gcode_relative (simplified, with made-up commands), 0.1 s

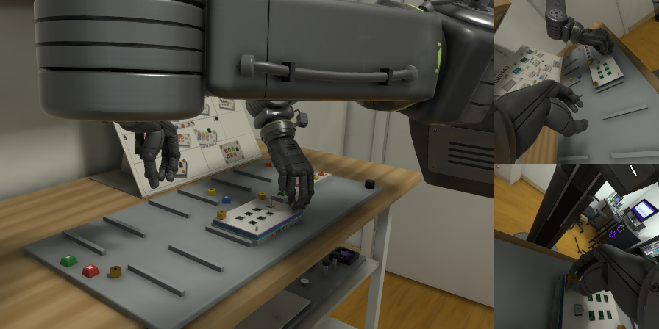R 355 -3 49, 0 0 -100, -90 43 0, 9, tips 12 29 105, 20 50 105, 5 49 105, -8 34 49, -18 34 44. L 443 243 139, 0 0 -100, -34 94 0, 21, tips 13 -22 104, 20 -57 105, 5 -56 106, -8 -34 55, -18 -33 50. Base. Camera -41 673 361, 58 -76 -30, -79 -61 3

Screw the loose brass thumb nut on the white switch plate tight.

T1 G91 G1 X0.0 Y0.0 Z0.0 A0.0 B0.0 C0.0 S0.0
T1 M100 (thumb) -0.4 -4.7 2.0
T1 M100 (middle) -0.3 0.8 1.3
T1 M100 (little) -0.2 -0.2 1.3
T2 G91 G1 X0.0 Y0.0 Z0.0 A0.0 B0.0 C0.0 S21.4
